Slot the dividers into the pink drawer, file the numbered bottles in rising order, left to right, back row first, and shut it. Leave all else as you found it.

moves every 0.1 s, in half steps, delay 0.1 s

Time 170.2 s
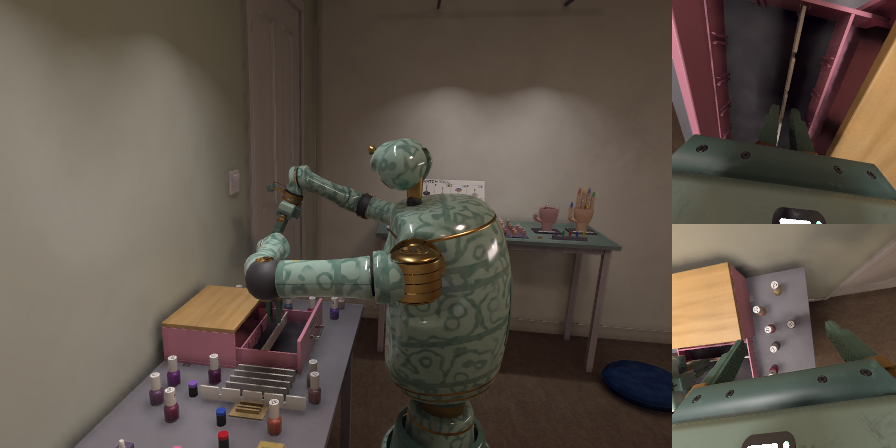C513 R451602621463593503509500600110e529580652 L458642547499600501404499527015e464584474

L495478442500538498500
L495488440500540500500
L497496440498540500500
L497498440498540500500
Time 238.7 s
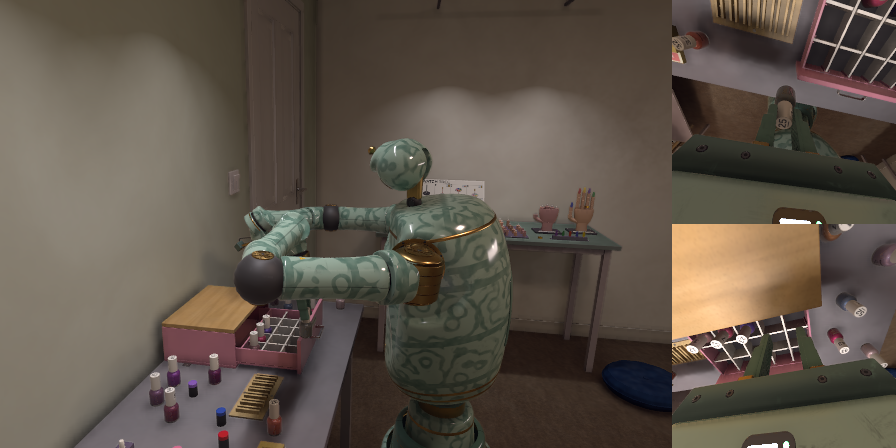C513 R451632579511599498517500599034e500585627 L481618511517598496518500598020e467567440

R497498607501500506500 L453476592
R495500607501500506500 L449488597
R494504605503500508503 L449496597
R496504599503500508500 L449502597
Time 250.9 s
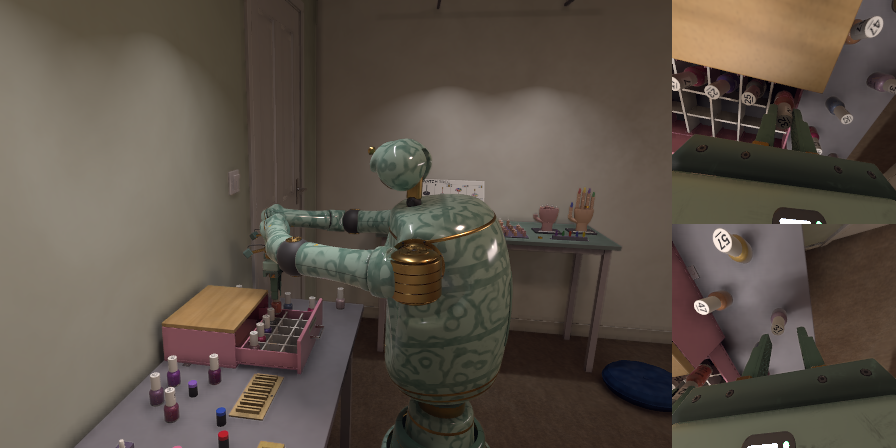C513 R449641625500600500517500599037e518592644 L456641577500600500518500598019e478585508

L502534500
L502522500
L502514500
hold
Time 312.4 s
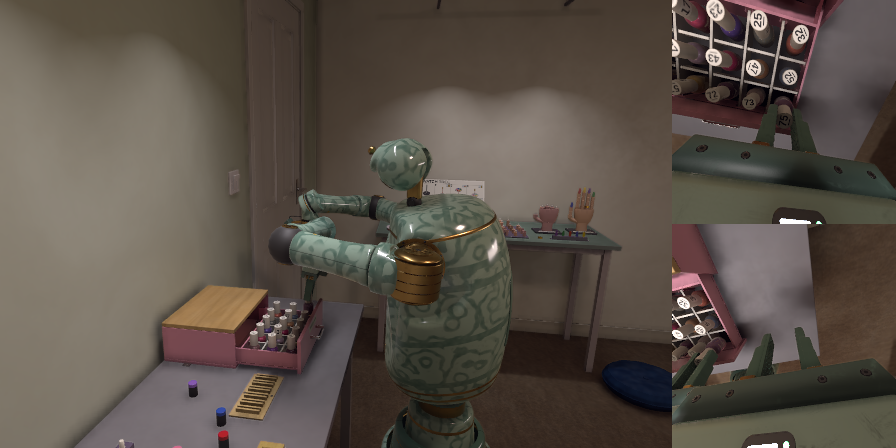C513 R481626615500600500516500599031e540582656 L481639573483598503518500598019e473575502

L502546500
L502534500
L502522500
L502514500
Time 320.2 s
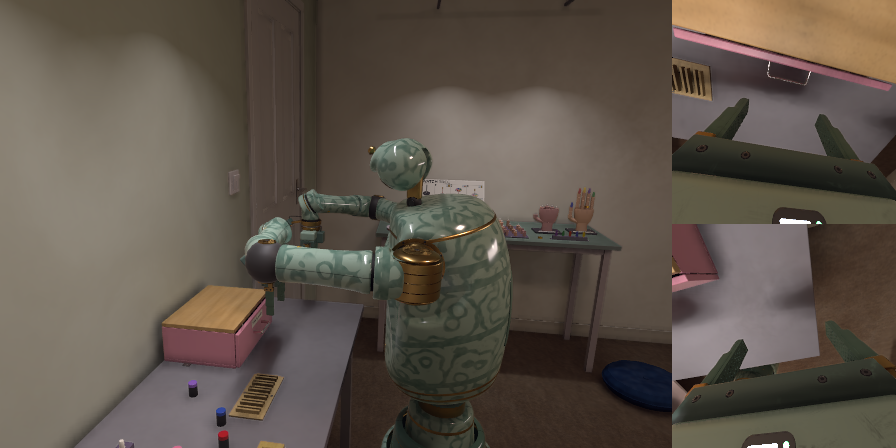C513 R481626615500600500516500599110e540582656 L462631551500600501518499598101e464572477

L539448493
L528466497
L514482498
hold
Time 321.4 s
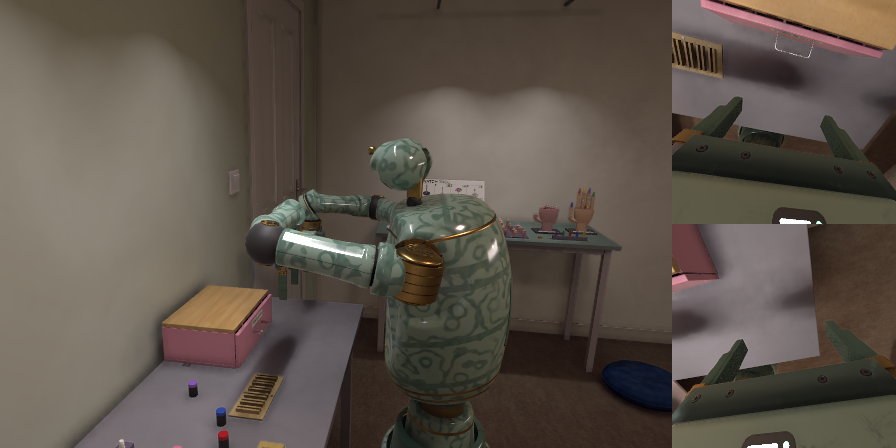C513 R481626615500600500516500599110e540582656 L469621549500600500518500598110e465565477

done
